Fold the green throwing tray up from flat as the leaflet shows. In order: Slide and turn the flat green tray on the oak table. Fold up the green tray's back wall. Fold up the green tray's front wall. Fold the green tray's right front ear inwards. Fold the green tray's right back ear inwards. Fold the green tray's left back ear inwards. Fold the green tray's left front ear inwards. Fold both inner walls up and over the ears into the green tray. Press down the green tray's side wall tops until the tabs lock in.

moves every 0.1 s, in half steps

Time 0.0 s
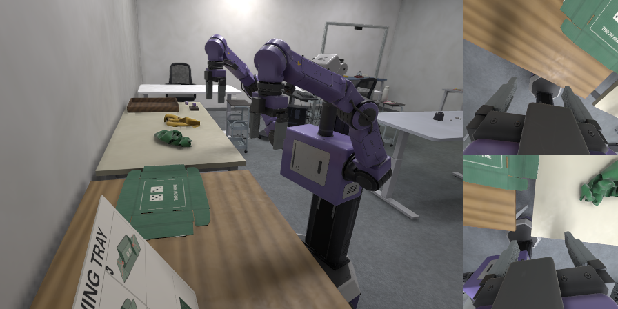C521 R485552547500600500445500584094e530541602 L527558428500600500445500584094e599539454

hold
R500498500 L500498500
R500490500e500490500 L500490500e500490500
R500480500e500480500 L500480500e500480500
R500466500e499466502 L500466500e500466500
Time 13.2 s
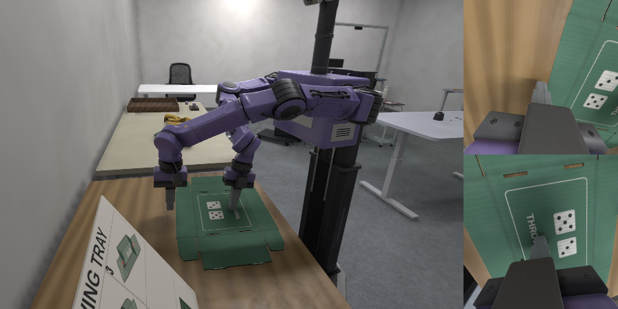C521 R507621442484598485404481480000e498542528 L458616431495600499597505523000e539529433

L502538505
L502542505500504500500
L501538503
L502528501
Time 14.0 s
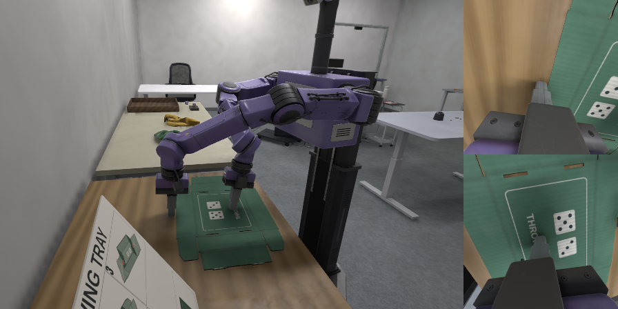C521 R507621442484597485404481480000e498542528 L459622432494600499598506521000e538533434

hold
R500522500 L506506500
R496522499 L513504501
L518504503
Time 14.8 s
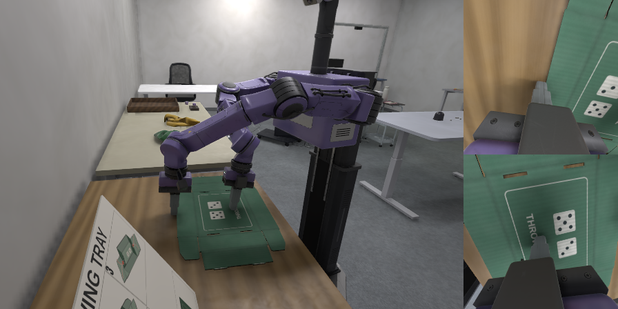C521 R508621442486598485403483480000e498542528 L461621432493600498597508521000e539528432

L518472503
L524462505502500494500
L532458506503500493500
L544456508503500486500
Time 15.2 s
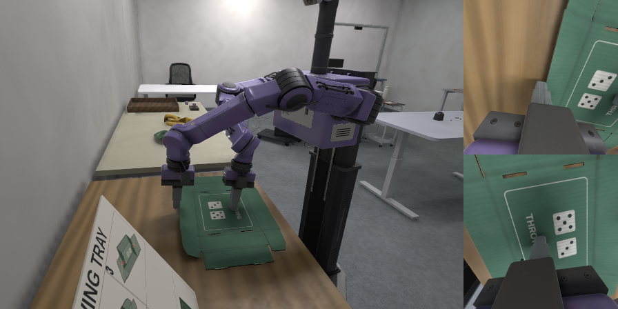C521 R508621442486598485403484480000e498542528 L464614433493600499597507521000e541522430

L556462511505500481500
L567474515505500476500
L573488515505500474500
L573506515505500474500e515484484
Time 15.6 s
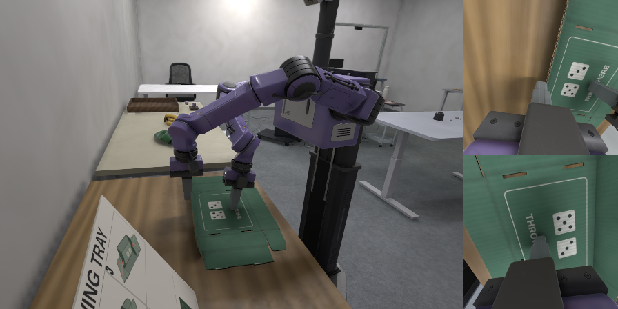C521 R508621442486598485403483480000e498543528 L473608435503600500598497521000e544515428

L572522514505500474500
L562532513507500477500
L552536509505500481500
L540538507
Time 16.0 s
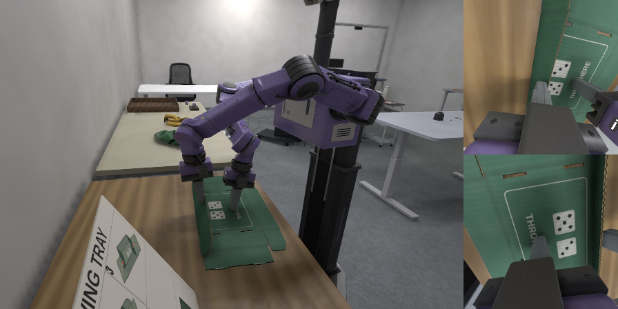C521 R508621442486598485403483480000e498543528 L483612437514599503597486521000e546514426

L526534504
R494522500 L503510499501500498500
R496522500 L483486494501500503500
R497522501 L469470492499500508500
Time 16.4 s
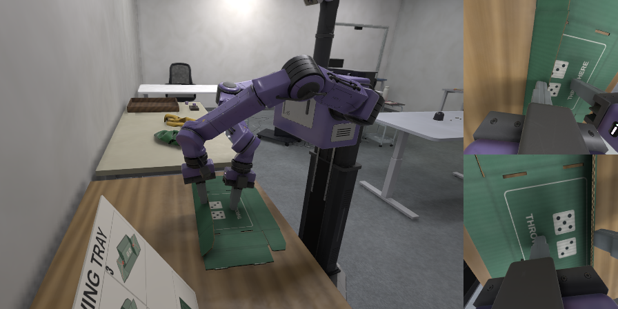C521 R508621442486598485404483480000e498543528 L483612437514599503597485521000e546514426

L463460490498500510500
L477458493499500504500
R497518501 L493462495501500496500
R497500501 L515478493508500495500
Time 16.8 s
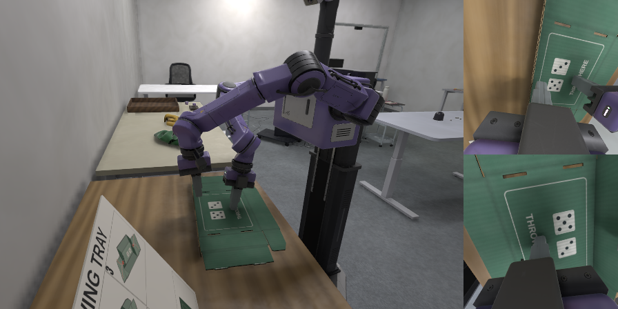C521 R508621442485598484404482480000e498542528 L480606436512599503597487521000e546512427

R506478500503500499500 L532498489515500495500
R546466498511500493500 L549520484519500496500
R592460494519500488500 L558532483520500499500
R630468500524502481500 L556550489515502499500
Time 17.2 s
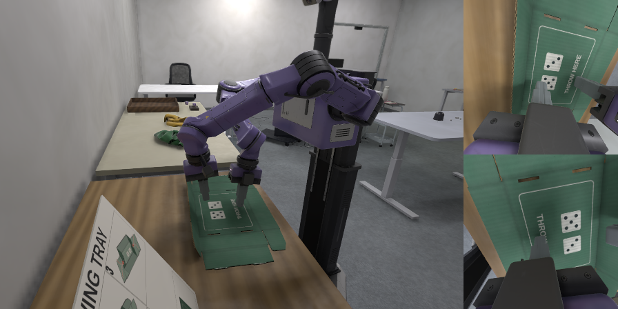C521 R515617442489599491403488479000e500540526 L487608434514598512597484519000e551511421

R645482506523502479500 L547566494511500500500
R644494516518500475500 L530576501
R633504523512500475500 L516572502
R593506520 L507560503
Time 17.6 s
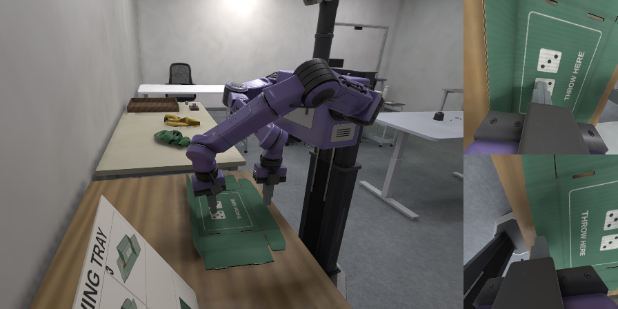C521 R538616444502600500402502479000e506541520 L492619434514598515597483519000e552515417

R553504512 L504544501e493528497
R522500504501500496500 L502528501e495522496
hold
hold
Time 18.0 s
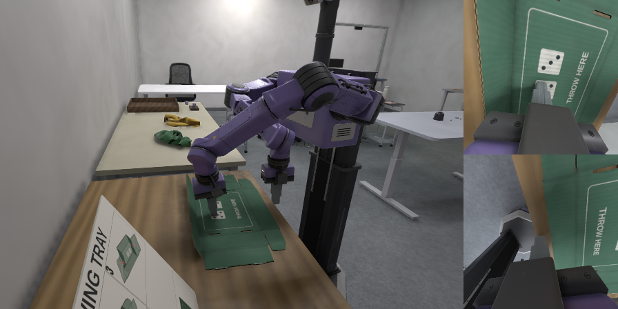C521 R543615445504600501402504479000e507542519 L492621434514598514597484519000e551518417

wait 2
L502524501
hold
R493504495
R491504495
hold
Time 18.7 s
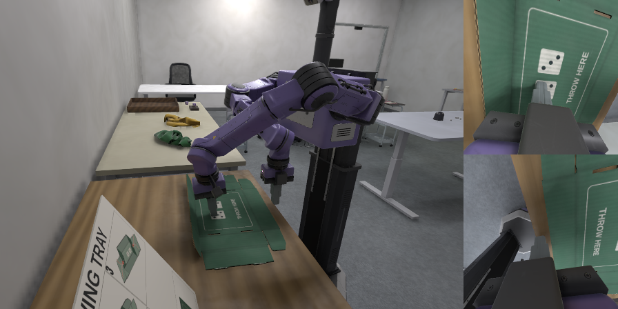C521 R542616445504600501402505479000e507542519 L492621434514598514597484519000e551518417

hold
hold
R494504498
R494514498
R493524497
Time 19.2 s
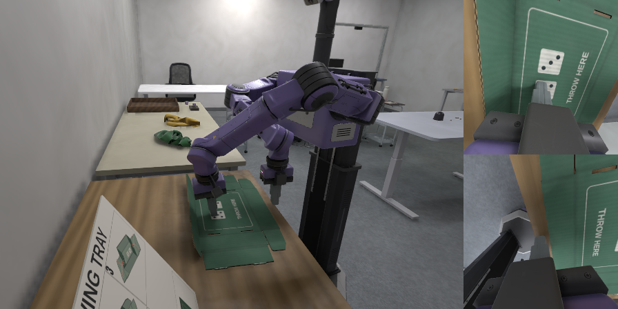C521 R542616445504600501402505479000e507543519 L492621434514598514597484519000e551518417

R491536496
R491540496
R493536497
R494526498e500524504
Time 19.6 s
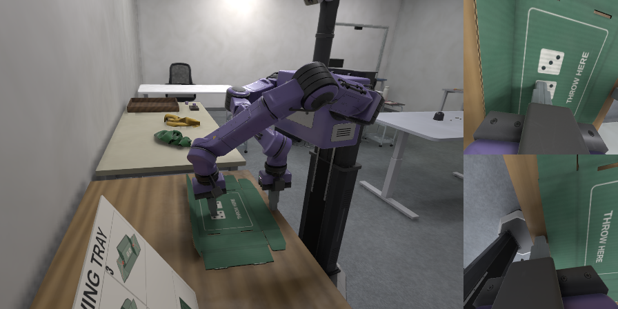C521 R541622445504600501402505479000e508546519 L492621434514598514597484519000e551518417

R495516496e500518504
Re501516503
hold
hold
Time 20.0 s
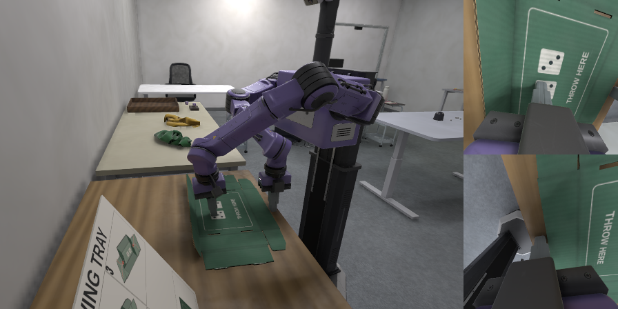C521 R541622445504600501402504479000e508548519 L492621434514598514597484519000e551518417

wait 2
R489508496 L504524501
R483506494 L506524502
R477504493
R471504491
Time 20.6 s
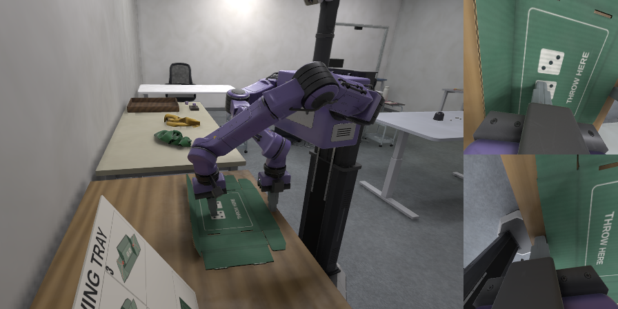C521 R540622444505600501402505479000e508548519 L492621434513598514597484519000e551518417

R475498493
R479490494
R477478493
R475468493
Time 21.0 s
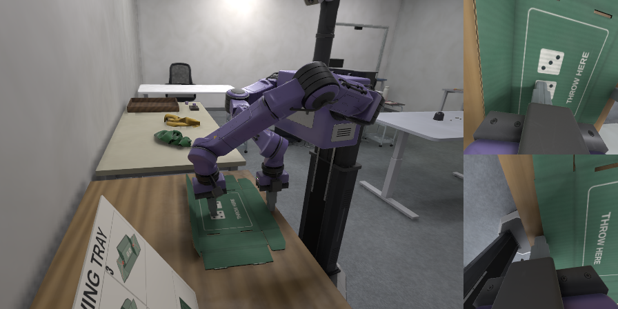C521 R539621444506600502402506479000e507547520 L492621434512598514597485519000e552518416

R467458492
R459454489498502506500
R447452486498500512500
R435456484495500518500
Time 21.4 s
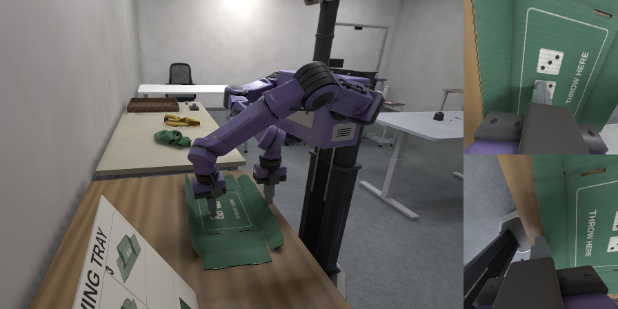C521 R536614444505600502402506479000e506543520 L492621434512598514597485519000e551518416

R424468482494500521500
R418484480493502525500
R415502481495502526500
R420518480495502524500
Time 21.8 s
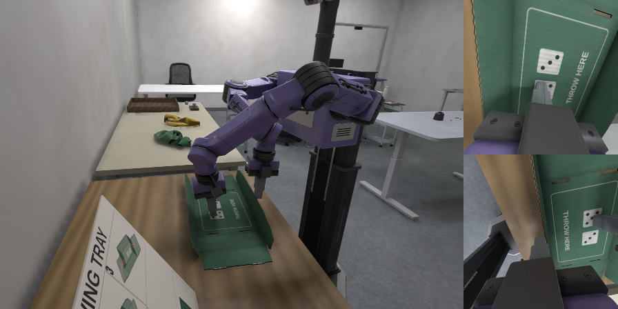C521 R526609441494600499402494479000e505538521 L492621434512598514597485519000e551518416

R431526485497500520500
R441532486495500518500
R453536489497500514500
R469532492 L510524502
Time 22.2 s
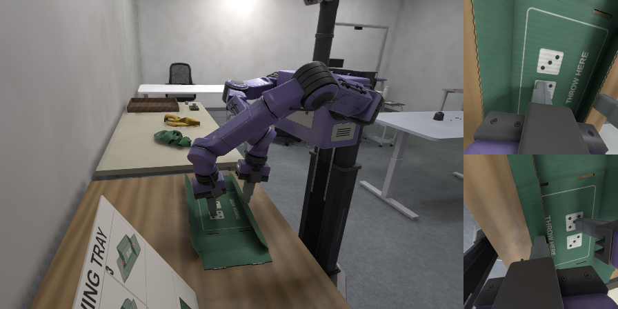C521 R517613439484599496403484480000e505539520 L492621434512598514597485519000e551517416

R494508498501500498500 L508524501
R522482504504500491500 L505524498
R556468511505500481500
R585462519506500472500
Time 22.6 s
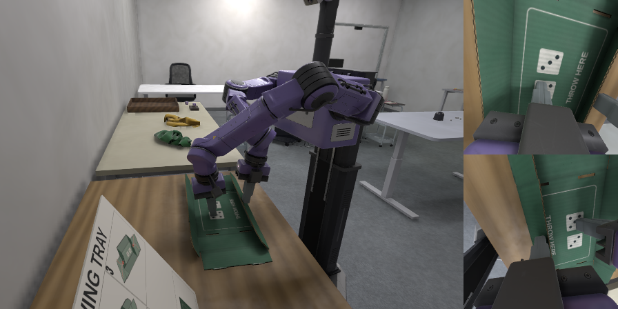C521 R519611440487599497403487479000e505539520 L492621434513598514597484519000e551518416

R593474542506500466500
R586488567507498464500
R557504599506492466500
R524514623504486472500
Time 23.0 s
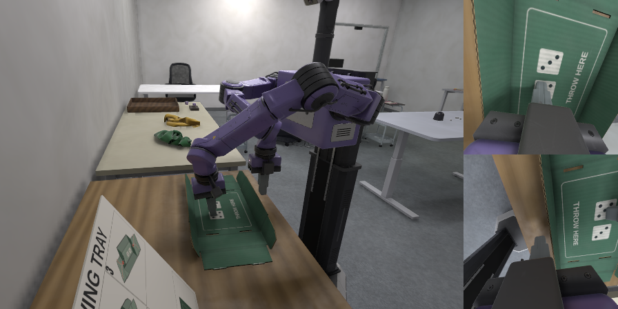C521 R533608449505600500403505478000e500540526 L492621434513598515597484519000e551518416

R493522636502476477500e422514616
R477526641501470481500
R469530642501466481500
R464530640500464483500
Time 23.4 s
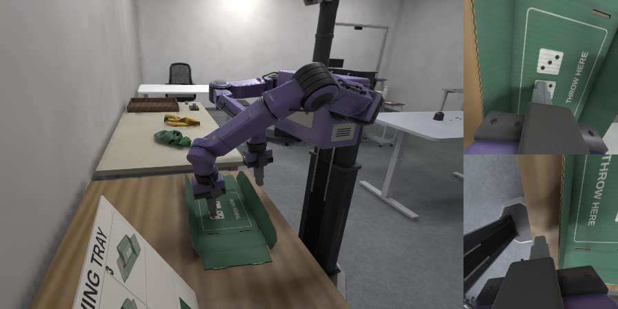C521 R531612471516599502408515465000e488542545 L492621434513598515597484519000e551518416

R450526620499466491500
R433520592497466501500
R410512545495468513500
R397506501493466523500
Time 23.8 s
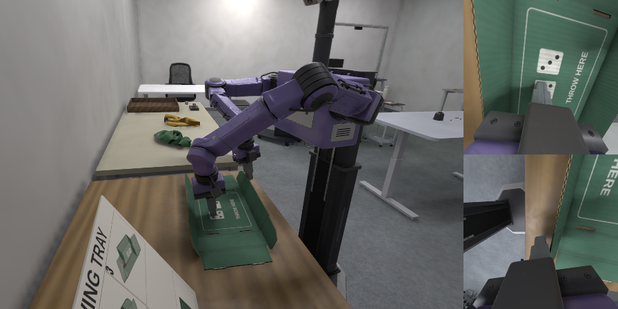C521 R522615487517599503416516448000e483541562 L492621434513598514597484519000e551518416

R402502454493466525500
R418504424495464524500
R455504404496466516500
R483502404498468510500
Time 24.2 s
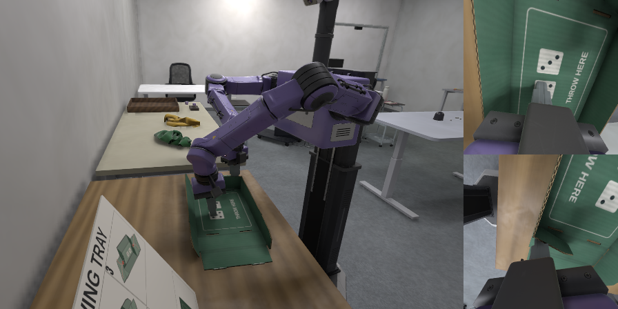C521 R509616479504600501426504432000e484537555 L492621434513598514597484519000e551518416

R486500441498474506500
R468500488499480504500
R435500537499480502500
R408498568499478504500
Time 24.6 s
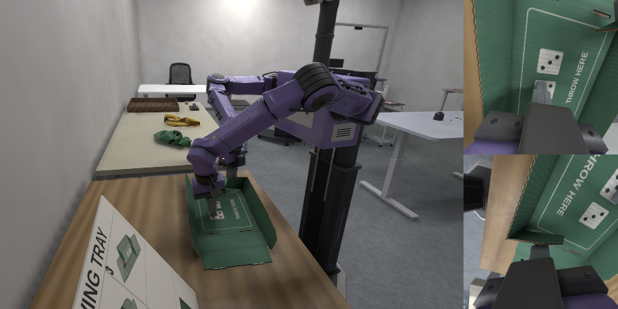C521 R505615474501600501436501423000e485536552 L492621434513598515597484519000e551518416

R387498579499474504500
R376498579500470506500
R368500572500466511500
R361502561499462513500
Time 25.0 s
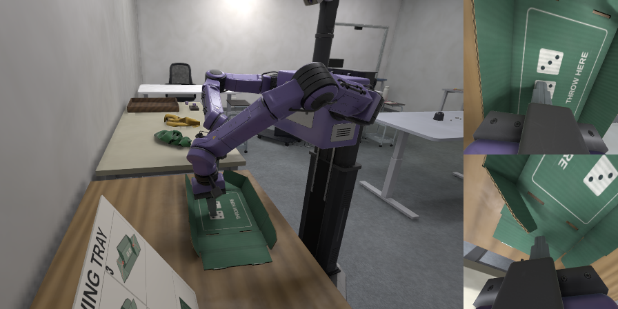C521 R486615486498600499449499414000e482533566 L492621434513598514597484519000e551518416

R359502545500462517500
R359502528501462520500
R364502502501462526500
R374502476499464530500
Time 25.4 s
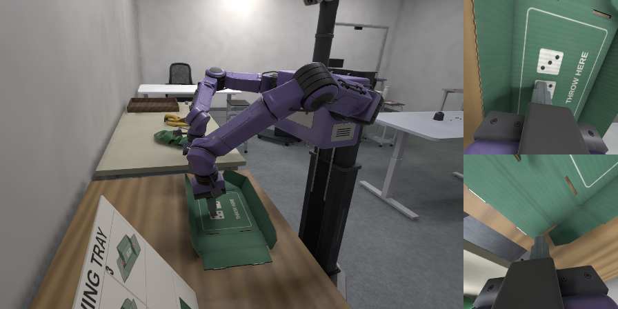C521 R464615492488599497469494405000e482532571 L492621434513598514597484519000e551518416

R413504441502472524500
R463506417501480515500
R522506414504484501500
R567506429504482489500
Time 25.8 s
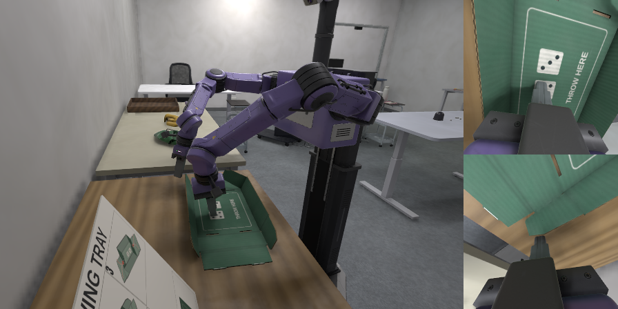C521 R455615483479598496483492402000e483533562 L492621434513598514597484519000e551518416

R599504452509480478500
R616506465509476471500
R610506452508474473500
R593506430506474479500
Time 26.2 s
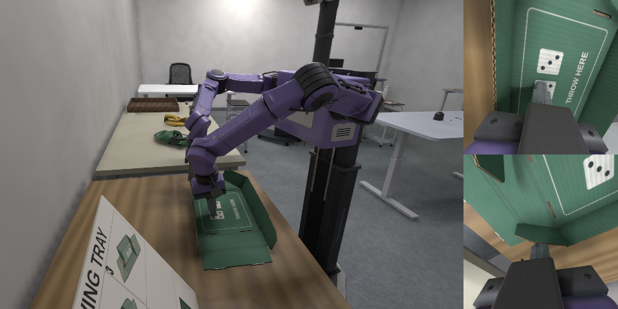C521 R471615476492600498494497400000e484533555 L492621434513598514597484519000e551518416

R561506423505478487500
R540504429503482493500
R536506451501484496500
R550508474501484498500
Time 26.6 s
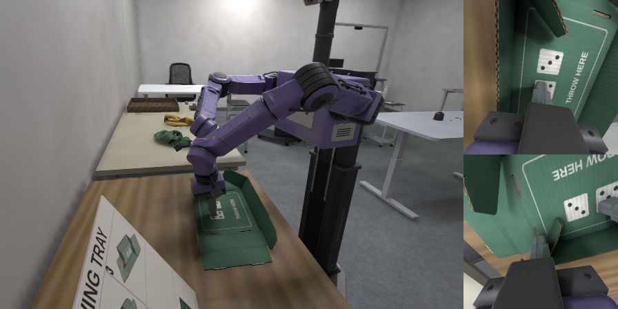C521 R480615466498600500505500400000e488535545 L492621433513598514597484519000e551518416

R581516490501478498500
R604522497501474496500
R590534500501476496500
R558544499
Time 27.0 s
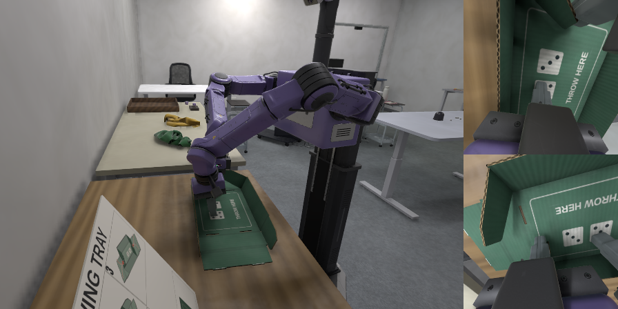C521 R494618465499600500518500402000e489536543 L492621433513598514597484519000e551518416

R526544499
R507538498
hold
hold
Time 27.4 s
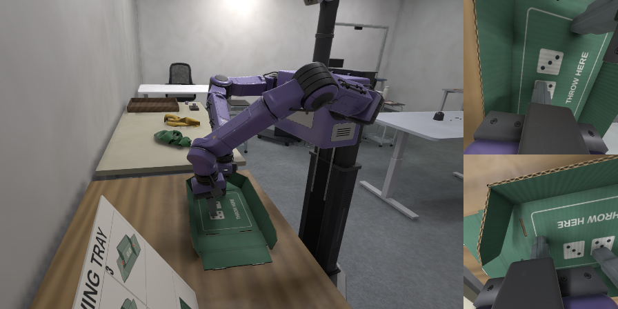C521 R497622465499600500520500402000e489538542 L492621433513598514597484519000e551518416

hold
R501524498
L504518500
R498524499 L504502500
L508488486500500500500
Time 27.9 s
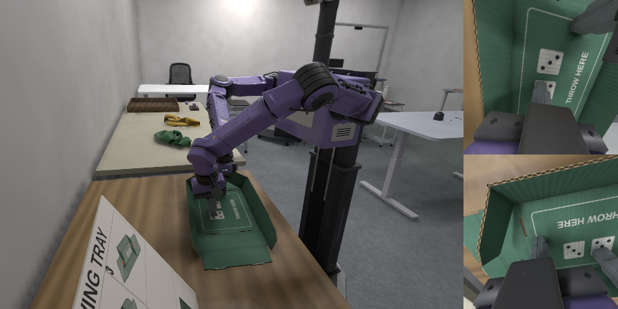C521 R497622465499600500521500402000e489538542 L492621433513598514597484519000e551518416

R496524499 L515474454493500506500
L521468416486498514500
L521468384480498520500
L518476363479494522500
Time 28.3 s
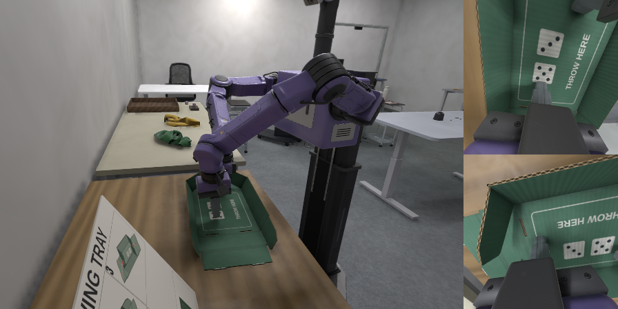C521 R497622465500600500521500402000e489538542 L495617424507599508598491520000e558512413

L505486352482488519500
L491492349487480517500
L478500348493476512500e526532465
L469502351496472511500
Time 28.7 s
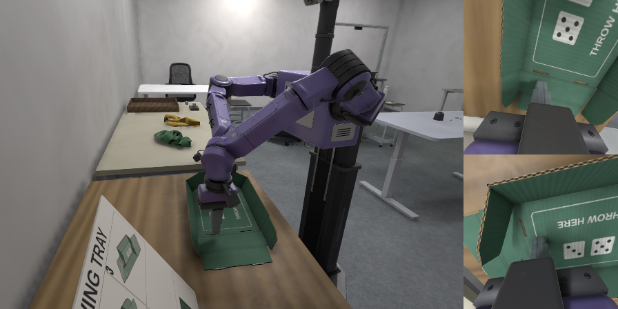C521 R497622465500600500521500402000e489538542 L495614401497600500596503529000e565511407

L460504358498472512500
L441504375497472518500
L411504408497474525500
L396506452496478528500
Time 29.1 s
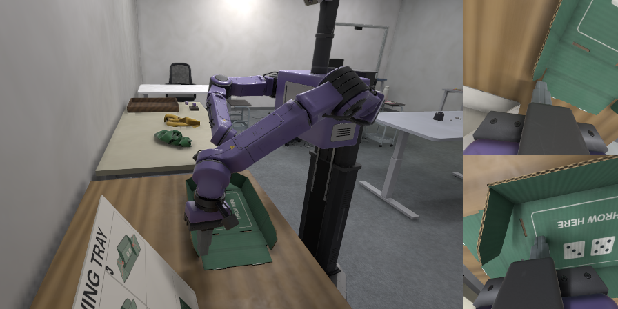C521 R497622465500600500521500402000e489537542 L487614380488599498590512543000e563520405

L404506511498484523500
L436508557499488515500
L485508584502488501500
L534508586505484487500
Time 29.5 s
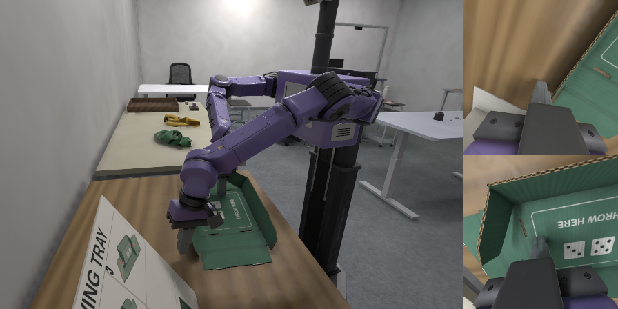C521 R497622465500600500521500402000e489537542 L476615385479598496584520550000e558522409

L574506575509476476500
L588506572511470472500e515444510
L579506586510466474500e506448519
L551508596508466479500
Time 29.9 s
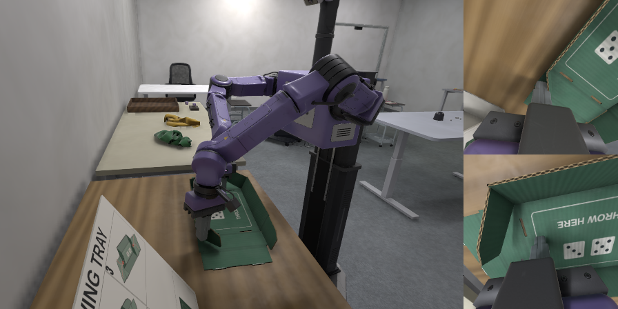C521 R497622465500600500521500402000e489538542 L488615397492600498578508563000e560512411

L518506593505468487500
L503504570503474493500
L513504528503480497500
L536502484503482497500
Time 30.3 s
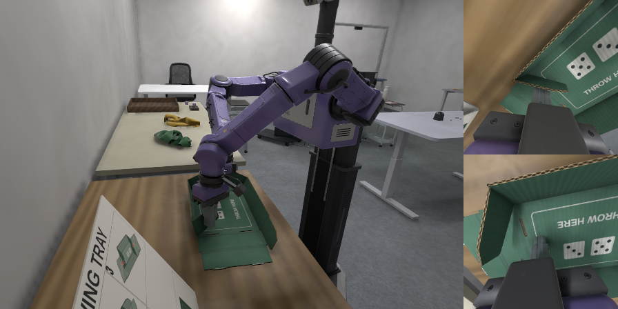C521 R497622465500600500521500402000e489538542 L491615410497600499567503574000e557507416

L568502445503480497500
R496524499500500500500 L593500420502476494500
L612500414502472494500
L621500418501468492500
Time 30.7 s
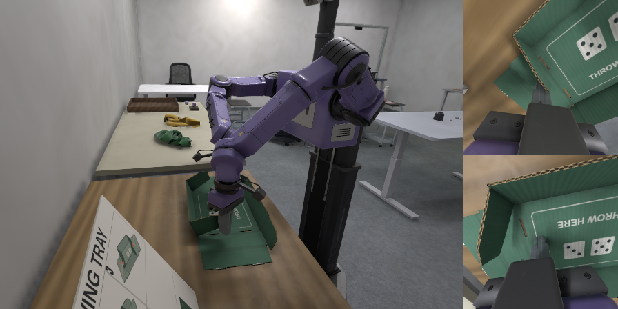C521 R497622465500600500521500402000e489538543 L504614400499600499558501582000e565503411

L630502427502464488500e575472466
L636504440502462484500e569474475
L639504456501462479500
L636504475500462477500
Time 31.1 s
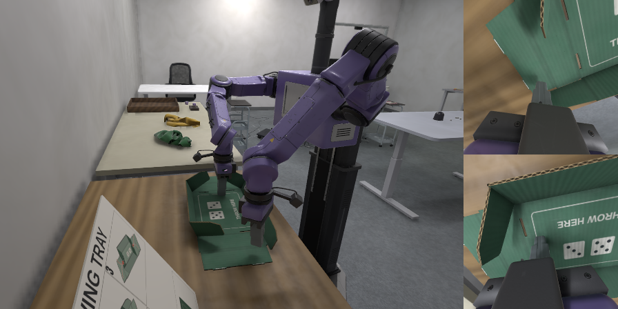C521 R497622465500600500521500402000e489538543 L526614390506600501540497592000e577499407

L630504500502462471500
L611504529502466471500
L568506562500474477500
L515506578499482487500
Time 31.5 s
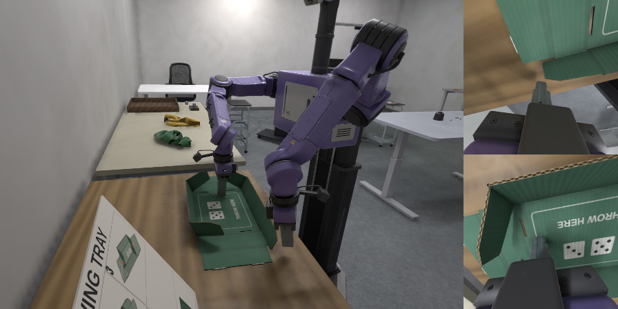C521 R497622465500600500521500402000e489538543 L544615393519598504521492597000e580493409

L460506572497484501500
L419506555495482513500
L391506534493478525500
L384504531492476527500e461504524
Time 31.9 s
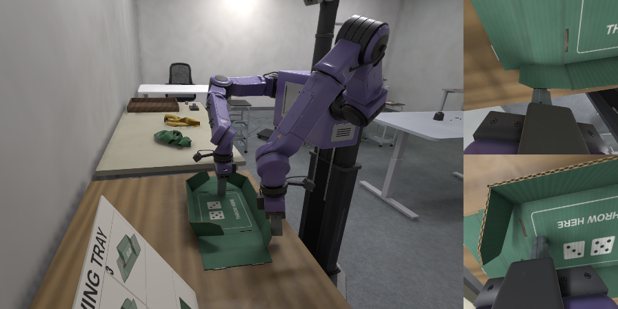C521 R497622465500600500521500402000e489538543 L536615403514599503511496599000e573491415

L392506549493476525500
L412506567495476518500
L443506572498480510500
L463502548500484504500
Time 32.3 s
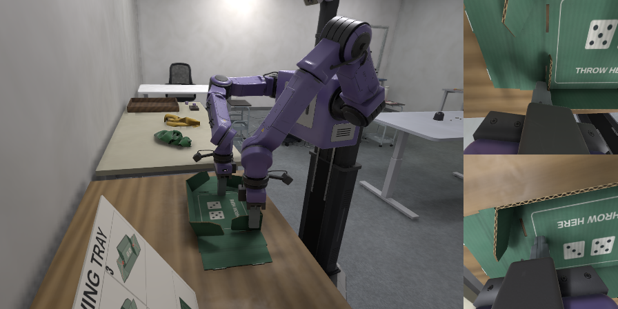C521 R497622465500600500521500402000e489538543 L521615412503600500499500600000e565491421

L467500498501484503500
L460500446501482503500
L450500406500478504500
L449502387499478504500
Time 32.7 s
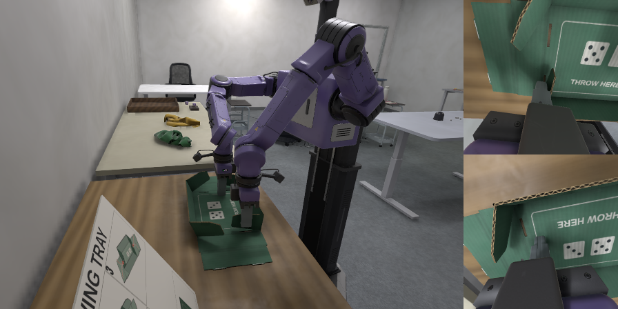C521 R497622465500600500521500402000e489538543 L516615409501600500489500599000e564493420

L458502386497482501500
R496516499 L475504392497486501500
R496494499 L491504398496492500500
R493462502 L502506405494496500500
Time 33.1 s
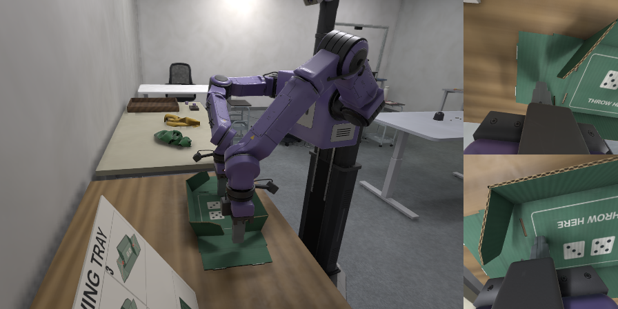C521 R497622465500600500521500402000e489537543 L511615392500600499480501598000e564500414

R487420506 L510506412494498500500
R481386516 L514504424494500500500
R476376529 L517502434494500500500
R474394552 L512502447
